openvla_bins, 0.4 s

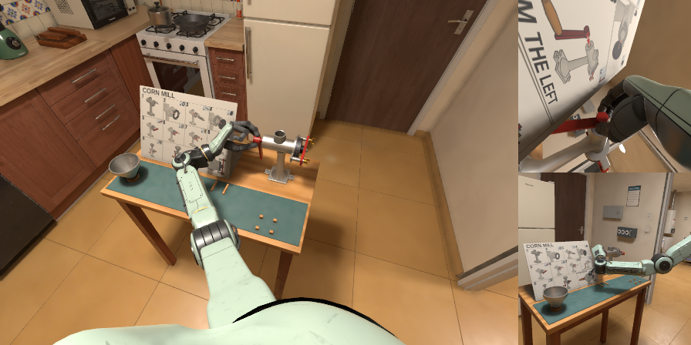R -19 -123 867, 96 11 27, 14 -99 -10, 19, tips 18 36 148, 30 74 149, 9 73 150, -13 51 67. Base. Head 31 49. Camera 739, 0 -66 -75

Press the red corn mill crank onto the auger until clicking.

130 129 128 128 128 128 8 128 128 128 128 128 128 128 128 128 128 128 128 128 128 128 128 128
